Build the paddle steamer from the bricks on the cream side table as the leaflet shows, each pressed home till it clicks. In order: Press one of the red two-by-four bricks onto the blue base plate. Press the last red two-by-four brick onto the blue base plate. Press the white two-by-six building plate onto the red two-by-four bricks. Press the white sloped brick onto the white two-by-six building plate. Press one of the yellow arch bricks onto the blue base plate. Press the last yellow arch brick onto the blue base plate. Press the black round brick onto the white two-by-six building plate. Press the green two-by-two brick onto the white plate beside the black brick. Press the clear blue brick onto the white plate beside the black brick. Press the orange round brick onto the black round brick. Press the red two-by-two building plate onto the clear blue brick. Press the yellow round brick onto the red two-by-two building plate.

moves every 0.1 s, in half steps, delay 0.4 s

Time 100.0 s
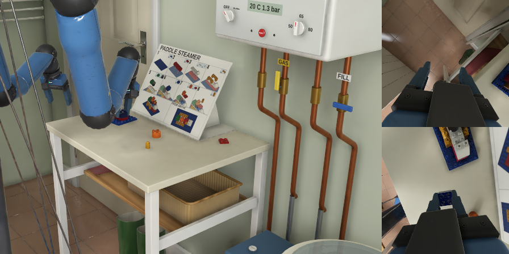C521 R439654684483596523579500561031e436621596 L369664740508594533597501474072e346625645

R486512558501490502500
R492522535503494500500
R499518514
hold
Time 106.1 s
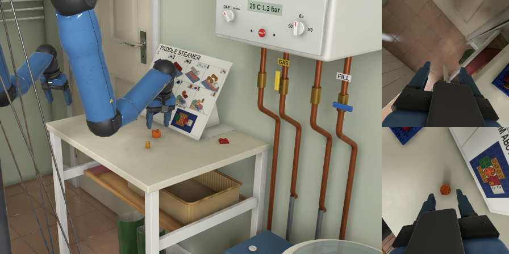C521 R473661669487594532593500537054e442624583 L369664740508594533597501474072e346625645

R498512504
hold
hold
R500498500500500500460
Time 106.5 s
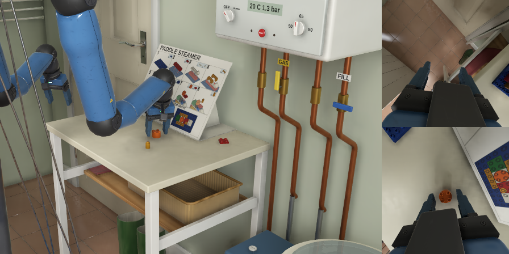C521 R472669672487594532593500537054e442624584 L369664740508594533597501474072e346625645

R500500497500500500460
R502500499500500500460
R500500500500500500460
R500498500500500500465
hold
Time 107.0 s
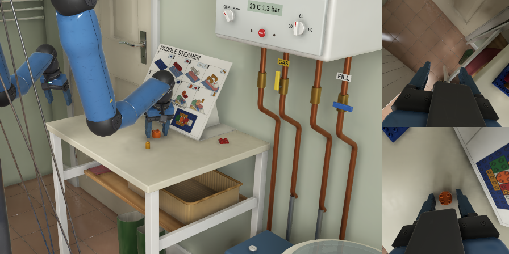C521 R472670672487594532593500537054e442624584 L369664740508594533597501474072e346625645

hold
hold
hold
hold
R498478501
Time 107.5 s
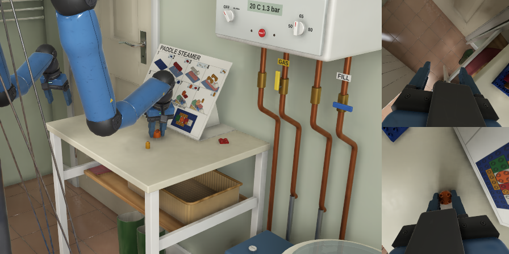C521 R472670672487594532593500537030e442624584 L369664740508594533597501474072e346625645

R494454505
R478446523500494500500
R460450543500488500500
R442458562498484501500
R430468575498480501500
R424472580500478500500
